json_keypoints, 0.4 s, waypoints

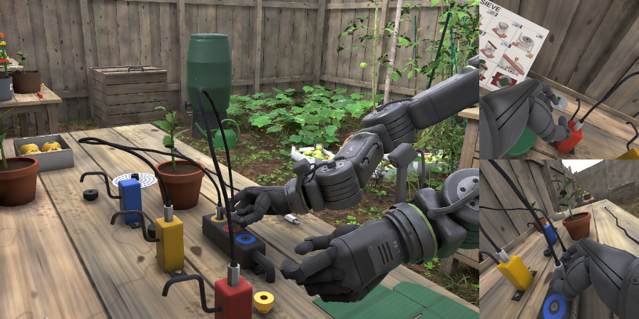R 741 -118 55, 84 21 -49, 26 -97 2, 1, tips 16 30 89, 15 50 92, 5 38 52, -8 36 47, -18 35 42. L 742 157 143, 65 -64 -42, -70 -71 0, 14, tips 14 -21 90, 14 -58 92, 5 -36 62, -8 -34 56, -18 -33 49. Base. Camera 905 534 391, -25 -92 -31, -96 26 2
{"right": {"points": [639.8, -144.0, 114.7, 738.2, -108.1, 55.2, 743.7, -128.6, 55.6], "thumb": [15.8, 30.1, 88.9], "index": [15.4, 49.6, 92.1], "middle": [5.5, 38.1, 52.3], "ring": [-8.3, 35.9, 46.7], "little": [-18.2, 35.5, 42.3]}, "left": {"points": [663.9, 233.8, 193.2, 729.8, 145.2, 143.3, 753.7, 169.5, 143.3], "thumb": [13.7, -20.7, 90.4], "index": [14.0, -58.4, 91.6], "middle": [4.8, -36.2, 62.0], "ring": [-8.4, -33.8, 55.7], "little": [-18.2, -33.4, 49.2]}, "base": [0.0, 0.0, 0.000]}

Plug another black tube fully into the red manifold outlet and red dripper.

{"right": {"points": [640.9, -143.0, 111.4, 739.3, -107.7, 51.7, 744.5, -127.0, 52.2], "thumb": [17.4, 47.1, 79.5], "index": [20.2, 29.5, 77.4], "middle": [5.5, 37.4, 52.9], "ring": [-8.3, 36.0, 46.4], "little": [-17.9, 35.5, 42.3]}, "left": {"points": [664.5, 233.9, 193.2, 730.3, 145.2, 143.1, 754.3, 169.7, 143.1], "thumb": [13.7, -20.8, 90.4], "index": [13.4, -58.2, 91.3], "middle": [4.7, -36.3, 62.1], "ring": [-8.4, -33.7, 55.0], "little": [-18.1, -33.5, 48.8]}}
